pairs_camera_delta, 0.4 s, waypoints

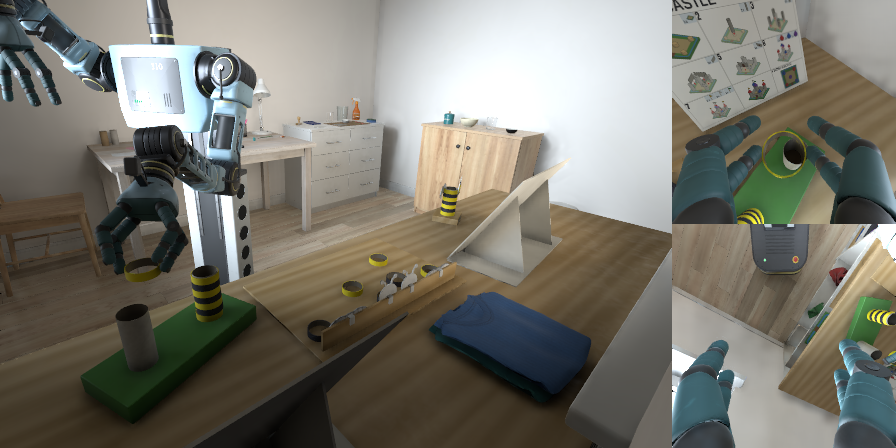R -599 -242 671, -3 92 39, 95 15 -28, 112, tips 19 -66 131, 19 66 131, -19 66 131, -19 -66 131. L -292 53 524, 9 88 -48, -99 3 -13, 48, tips 19 32 131, 19 -32 131, -19 -32 131, -19 32 131. Base. Camera 478, 3 -92 -39

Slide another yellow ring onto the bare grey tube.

R: position x=+0 y=+0 z=+0 rotation rx=+0.0 ry=+0.0 rz=-0.1 | L: position x=-20 y=+48 z=-2 rotation rx=-0.3 ry=-1.2 rz=-0.2 grip=-1 thumb thumb_x=+0 thumb_y=+0 thumb_z=+0 index index_x=+0 index_y=+0 index_z=+0 middle middle_x=+0 middle_y=+1 middle_z=+0 ring ring_x=+0 ring_y=+0 ring_z=+1
